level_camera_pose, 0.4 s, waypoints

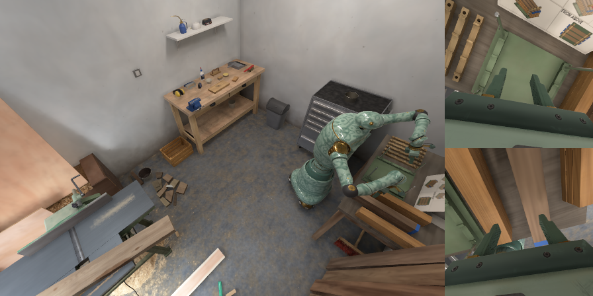R 1032 1286 608, 0 100 0, -78 0 -63, 74. L 1346 1201 827, 28 94 -19, -55 0 -83, 46. Base. Camera 2236, -6 75 66, 100 8 0
R758821402500600500422500437074 L837800457528594481445500417046 B500500500

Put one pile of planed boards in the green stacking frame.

R757821402500600500422500437074 L836800457528594481445500417046 B493535555
